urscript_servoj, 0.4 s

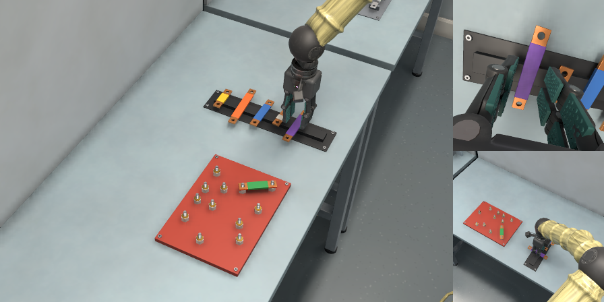R joints 119 11 35 97 -56 -44 -37, 750 -28 58, -1 -1 -100, 100 7 -1, 37. Torso joints 708. Base. Camera 204 1202 1289, 37 -59 -72, -83 -55 3
servoj([2.0801, 0.1918, 0.6071, 1.6985, -0.9734, -0.7755, -0.6500])
rq_move(171)
set_torso([0.708])
set_base([0.000, 0.000, 0.0000])

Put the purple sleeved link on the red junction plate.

servoj([2.0750, 0.1909, 0.6034, 1.6985, -0.9754, -0.7648, -0.6462])
set_base([0.000, 0.000, -0.0003])
